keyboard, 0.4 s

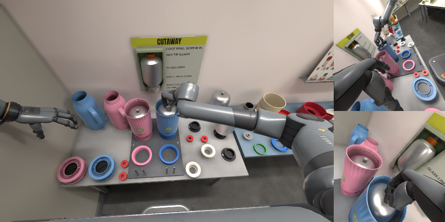R 5 578 473, -3 100 4, -55 -5 83, 6, tips 17 37 123, 25 59 125, 6 60 125, -13 42 57. L -427 491 281, 0 100 0, -90 0 -44, 96, tips 17 13 122, 29 -106 123, 6 -107 124, -18 -107 121. Base. Camera 869, 0 79 61, 100 0 0

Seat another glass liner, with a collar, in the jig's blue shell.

R> f7 x6 L> x1
